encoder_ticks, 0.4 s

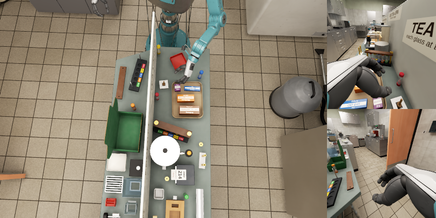R joints 11 86 -38 137 14 -39 122, 402 -266 243, 27 58 -77, 91 -42 0, 33, tips 15 23 124, 23 71 126, 6 71 125. L joints 9 29 4 104 30 -55 58, 538 342 189, 43 -53 -73, -78 -63 0, 43, tips 15 -18 124, 24 -75 125, 6 -75 125. Torso joints 409. Base. Camera 1051 532 1504, -22 -12 -97, -49 87 0
2171,3027,1620,3610,2208,1608,3439,33,15,23,124,23,71,126,6,71,125,2150,2383,2091,3231,2392,1418,2707,43,15,-18,124,24,-75,125,6,-75,125,409,0,0,2048

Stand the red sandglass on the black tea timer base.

2166,3035,1620,3610,2200,1616,3450,33,15,23,124,23,71,126,6,71,125,2148,2382,2092,3238,2388,1415,2710,43,15,-18,124,24,-75,125,6,-76,125,409,42,59,1958
